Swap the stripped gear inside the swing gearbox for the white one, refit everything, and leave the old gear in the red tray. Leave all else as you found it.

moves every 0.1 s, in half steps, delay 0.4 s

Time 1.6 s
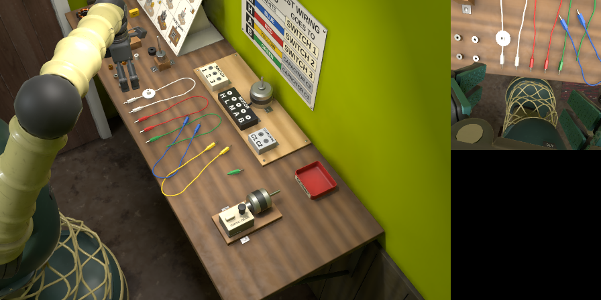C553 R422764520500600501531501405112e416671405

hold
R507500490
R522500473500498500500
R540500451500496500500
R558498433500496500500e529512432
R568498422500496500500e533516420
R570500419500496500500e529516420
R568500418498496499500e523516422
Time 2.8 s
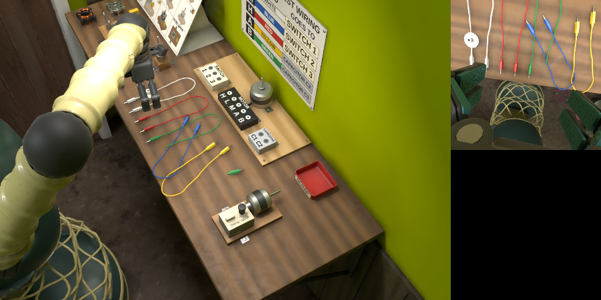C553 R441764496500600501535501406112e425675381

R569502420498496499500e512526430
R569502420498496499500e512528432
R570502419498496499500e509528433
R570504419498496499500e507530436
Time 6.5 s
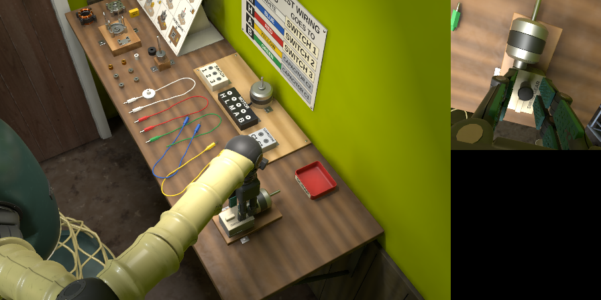C553 R505790421500600500548500412036e438709324

hold
hold
hold
R499494502
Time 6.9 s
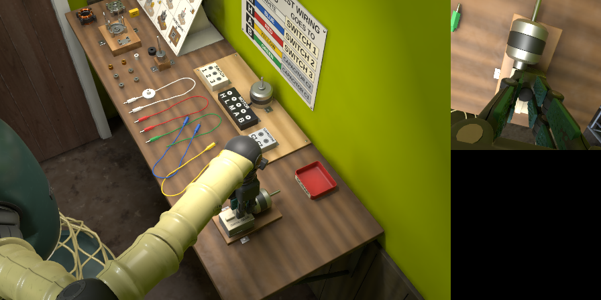C553 R505789421500600500548500412018e438709324

R499486502
R500476500
R503472499
R520480492
R539496479e512512499
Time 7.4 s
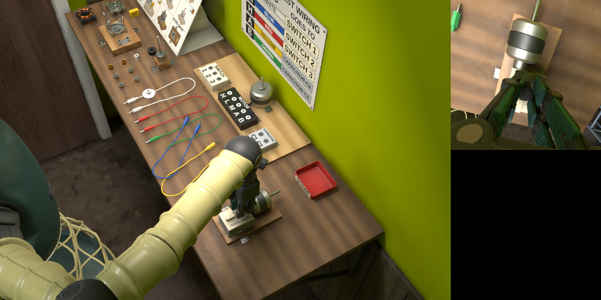C553 R505788421500600500548500412017e438709324

R561522468e521526497
R574544459e527534500
R577558458e530536504
R571562461e529536505
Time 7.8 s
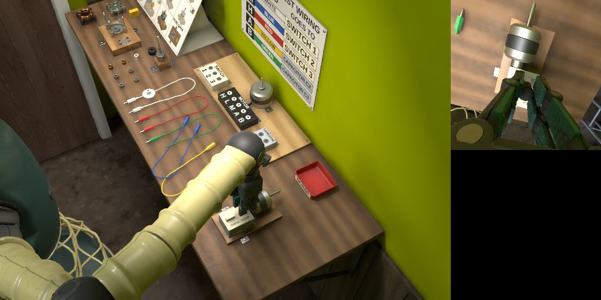C553 R509784419500600500548500412017e438709324

R555562470e525532504
R537556480e519526503
R516542490e513516502
R503528499e507510499
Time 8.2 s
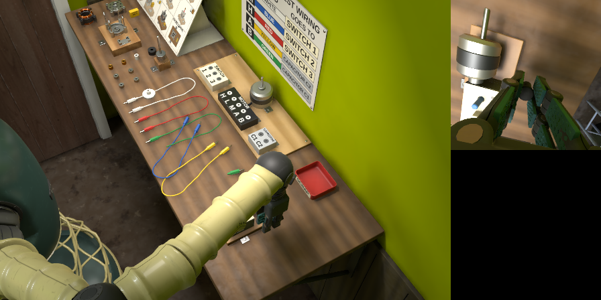C553 R525796410499600500548501412017e444716324

R499516502
R499508502
R498504499
hold
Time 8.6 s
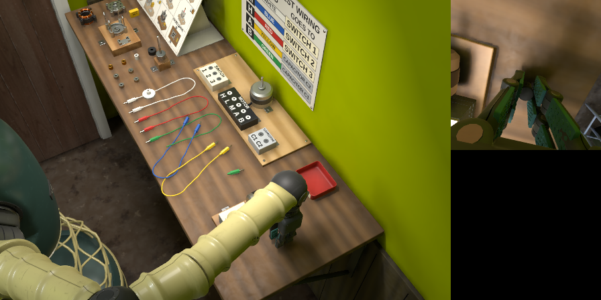C553 R530806407500600500548500412017e447721325

hold
hold
R499500502499500502519
hold
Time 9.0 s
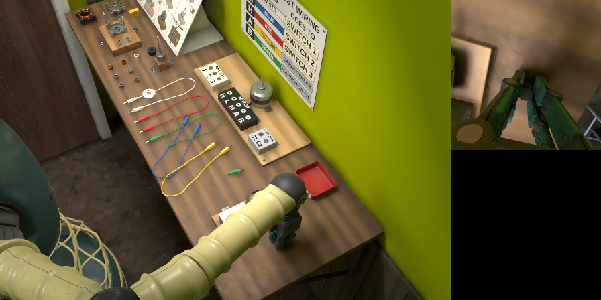C553 R530807407500600500548500412017e447721324

hold
hold
R500486500
R500464500
R488444505500500500490
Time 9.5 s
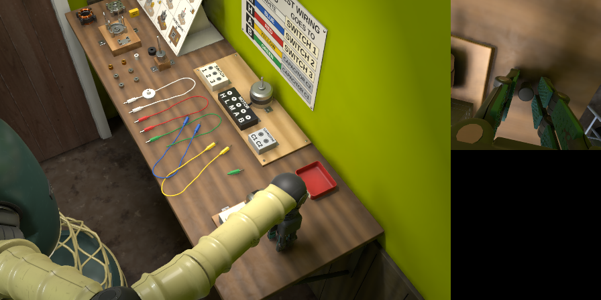C553 R530807407500600500548500412036e448721325

R468436511e477478488
R442436518e469476482
R420442522e462470479
R406452527e461470476
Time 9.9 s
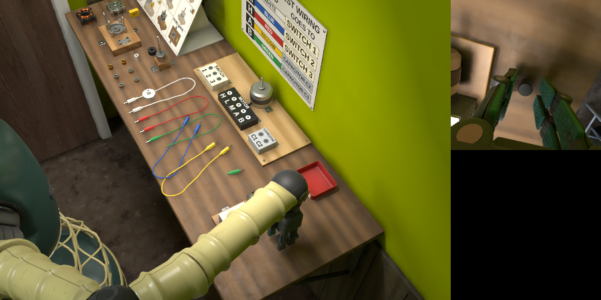C553 R529800407500600500548500412035e446718325

R398466530e462474477
R406488527e471484481
R427512522e484494487
R453530514e495502493
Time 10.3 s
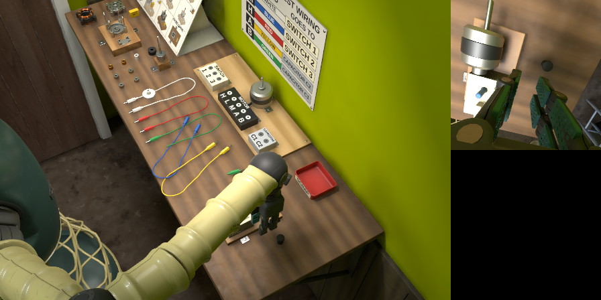C553 R513788412500600500548500412026e438712320

R479538505e505508498
R495532502e507510499
R500516500500500500500e504506500
R499502502
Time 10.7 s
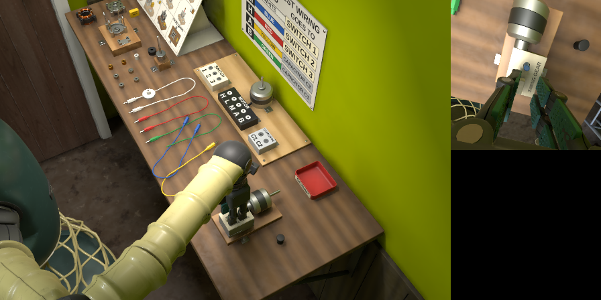C553 R497789416500600500548500412026e433710317

hold
R499498502500500500474
hold
hold
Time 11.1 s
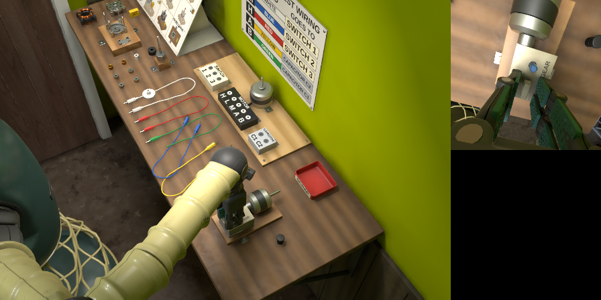C553 R496793416500600500548500412026e434711317

hold
hold
hold
hold
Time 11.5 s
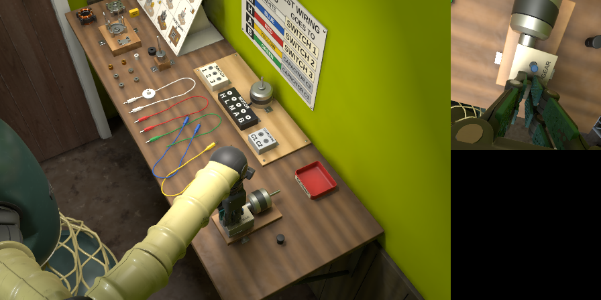C553 R496793417500600500548500412009e434711317

hold
R500492500
R500484500
R500472500
R499468502
R499468502
R502466496e495496497
R510474480
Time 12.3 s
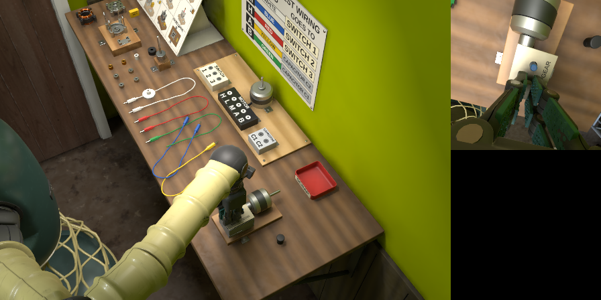C553 R496790416500600500548500412009e433710317

R522490460
R535514439
R542536425e496542458
R543558423e501550458
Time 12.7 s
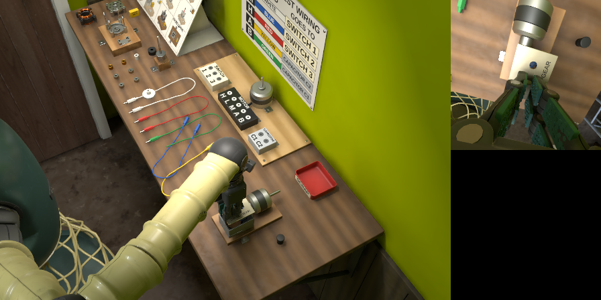C553 R497783415500600500548500412009e432709316

R537568431e502546465
R525566454e505536476
R513560475e508526488
R504544491e507518495
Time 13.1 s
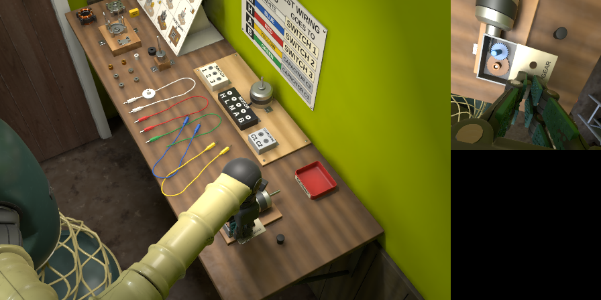C553 R506791399500600500548501412009e431717307

R500528500e505510498
R499516502
R499508502
hold
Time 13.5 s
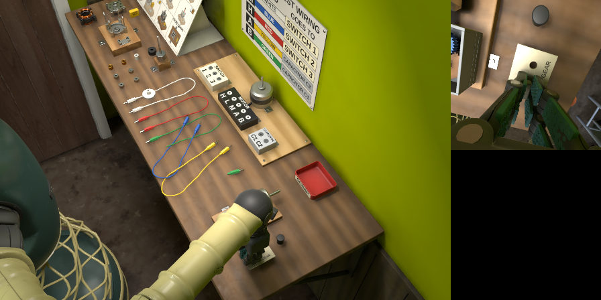C553 R510804392500600500548500412009e432724304

R500500500
hold
R499500502
R499500502500500500517
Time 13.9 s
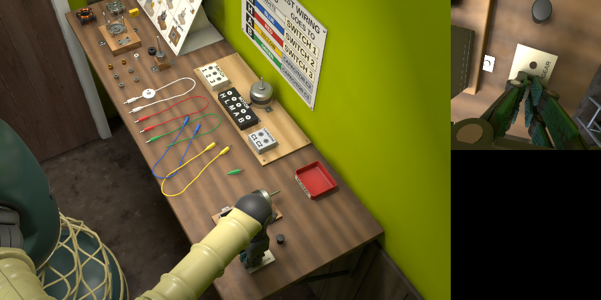C553 R510806392500600500548500412009e433724304

hold
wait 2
R499496502
R499482502
R498464504500500500510
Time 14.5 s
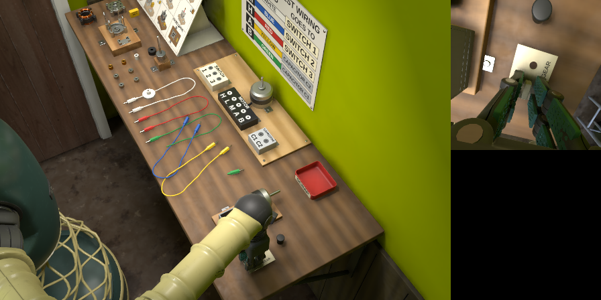C553 R510807392500600500548500412027e433724304

R493448519
R488440538e500472522
R481438560e505464534
R477438573e509456545
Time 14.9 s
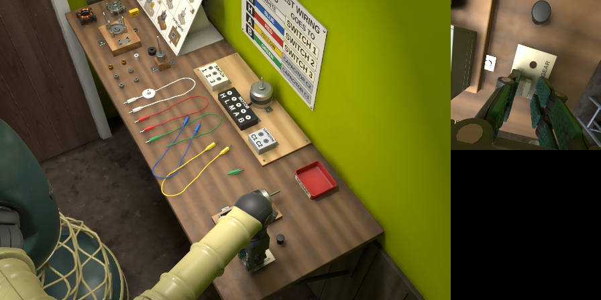C553 R510803393500600500548500412028e432723304

R476444580e510456552
R476456580e510460552
R479476564e511472541
R485494544e511484528
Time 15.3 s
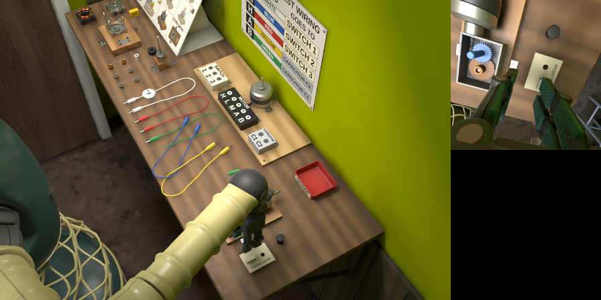C553 R506789404500600500548500412036e432714311

R492504521
R499502506
hold
R499498502
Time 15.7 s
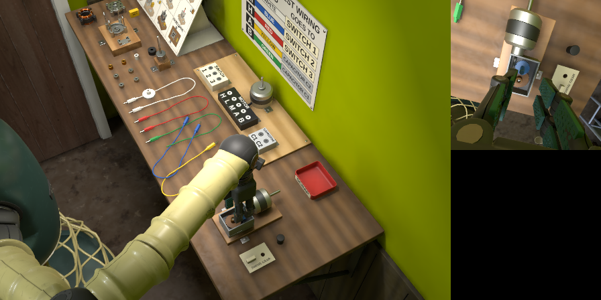C553 R502783418500600500548500412036e435708321

R499502502500500500488
R500522500
R500542500
R500546500
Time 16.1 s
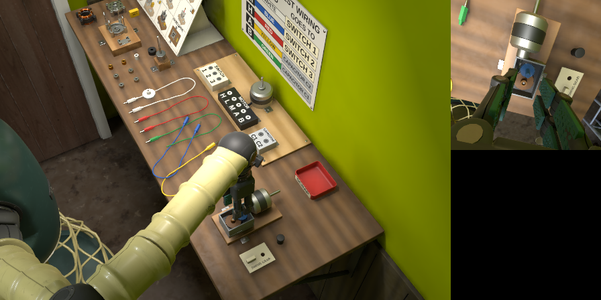C553 R501783419500600500548500412036e435708321

R500536500e511516496
R497520501
hold
hold
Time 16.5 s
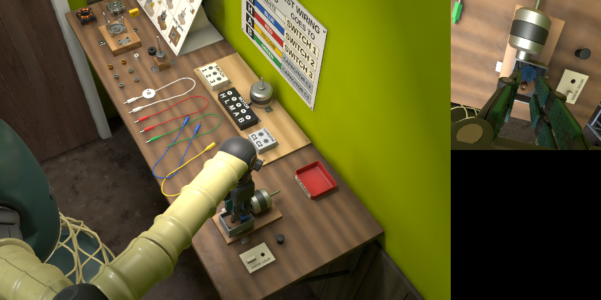C553 R502791419500600500548500412024e436709321

R500498500500500500476
R500500500
hold
hold
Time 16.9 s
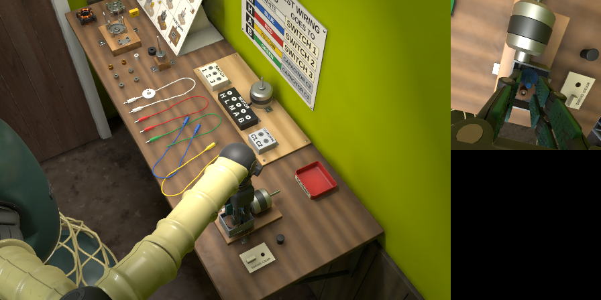C553 R501793419500600500548500412024e437711321

hold
hold
R500484500
R500470500
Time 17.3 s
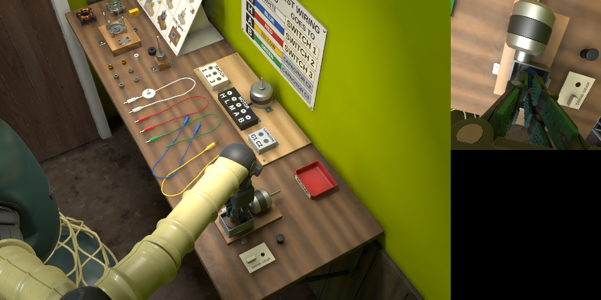C553 R501793419500600500548500412008e437711321

R499458502
R497456505
R488466519e497488510
R479482538
R467504562
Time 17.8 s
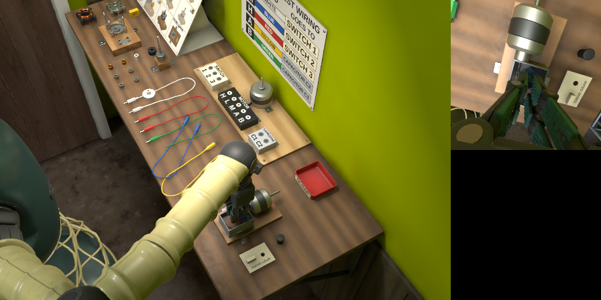C553 R501789419500600500548500412008e436709321

R459522578e517480551
R455536581e522488554
R459546573e525492553
R469550554e522498540
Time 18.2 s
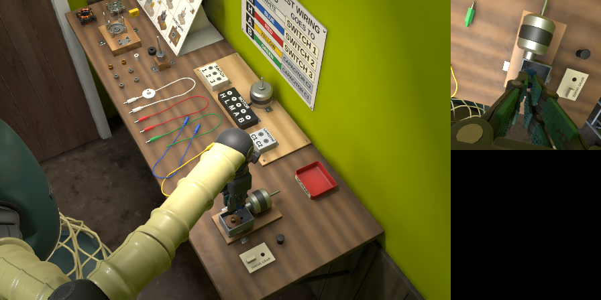C553 R498783425500600500548500412008e436705326

R480548535e519504525
R490540515e516510513
R497528505
R500518500
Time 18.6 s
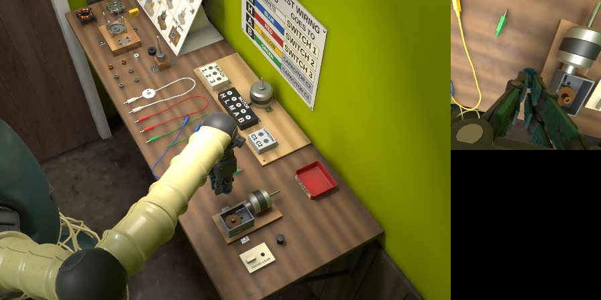C553 R489792442500600499548499412008e441702338

R500510500
hold
hold
R500500500500500500516
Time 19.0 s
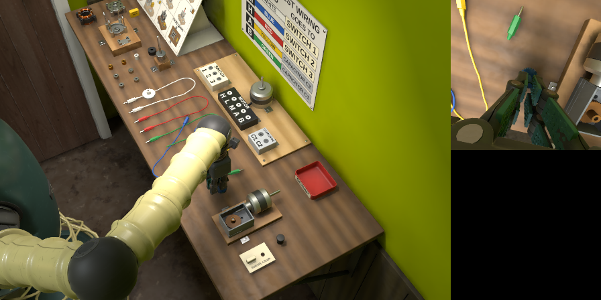C553 R487800445500600500548500412008e444704340

hold
hold
R499500502
R499492502
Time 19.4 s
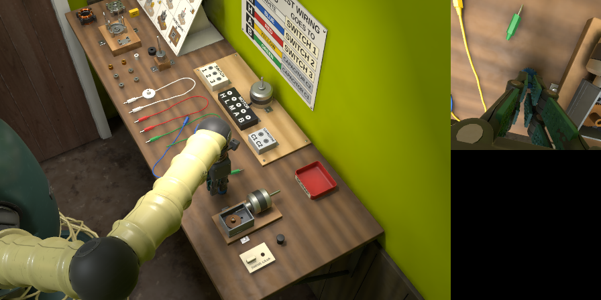C553 R487800445500600500548500412008e444704340

R499480502
R500468500
R500462500
R504462488500500500495e487496485
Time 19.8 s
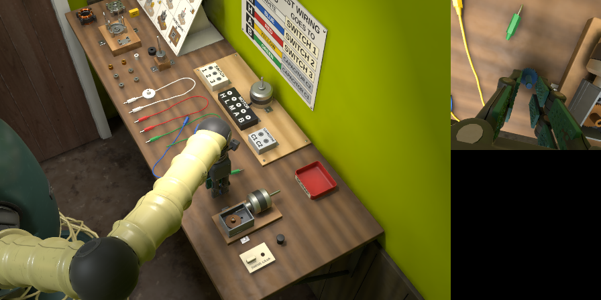C553 R487800445500600500548500412024e444703340

R513462470e487504469
R522468446e482510455
R531478428e479518443
R535488417e479524438
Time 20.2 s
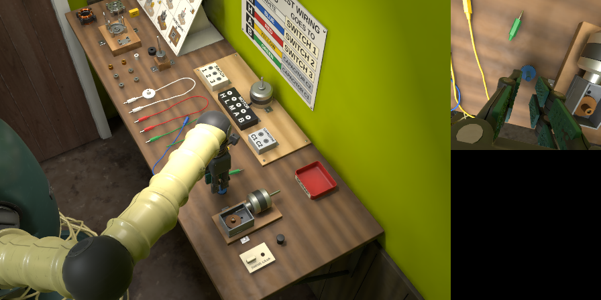C553 R488792444500600500548500412023e441701338

R535500417e483528440
R528510431e489526454
R518518455e494518472
R509516478e499510488
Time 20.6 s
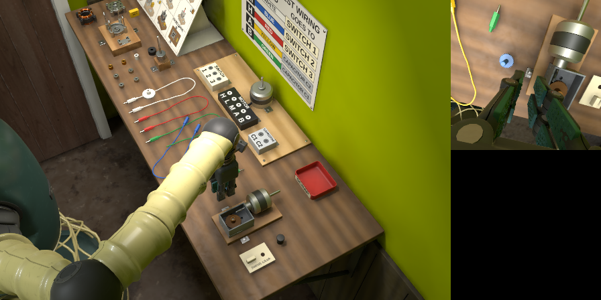C553 R494787429500600501548501412019e437705326

R503508495e501504498
R500502500
hold
hold
